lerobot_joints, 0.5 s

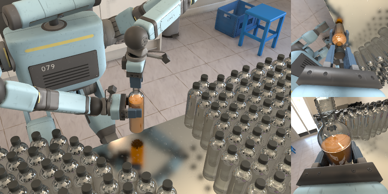R joints 110 2 -123 116 -26 -55 -42, 463 183 161, 47 88 0, 88 -47 0, 56. L joints -41 142 62 117 125 -80 121, 460 177 283, 0 0 -100, 82 -58 0, 27. Torso joints 200. Camera 1254 -199 951, -68 35 -64, 46 89 1
{"right_j1.pos": 110.4, "right_j2.pos": 2.0, "right_j3.pos": -123.4, "right_j4.pos": 115.9, "right_j5.pos": -26.1, "right_j6.pos": -54.6, "right_j7.pos": -41.9, "right_grip.pos": 60, "left_j1.pos": -41.4, "left_j2.pos": 141.6, "left_j3.pos": 62.0, "left_j4.pos": 116.8, "left_j5.pos": 125.3, "left_j6.pos": -79.7, "left_j7.pos": 120.6, "left_grip.pos": 29, "t1.pos": 200.2}

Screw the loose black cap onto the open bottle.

{"right_j1.pos": 110.5, "right_j2.pos": 2.0, "right_j3.pos": -123.3, "right_j4.pos": 115.9, "right_j5.pos": -26.0, "right_j6.pos": -54.6, "right_j7.pos": -41.9, "right_grip.pos": 54, "left_j1.pos": -41.4, "left_j2.pos": 141.8, "left_j3.pos": 62.1, "left_j4.pos": 117.2, "left_j5.pos": 125.4, "left_j6.pos": -79.4, "left_j7.pos": 120.8, "left_grip.pos": 0, "t1.pos": 200.3}
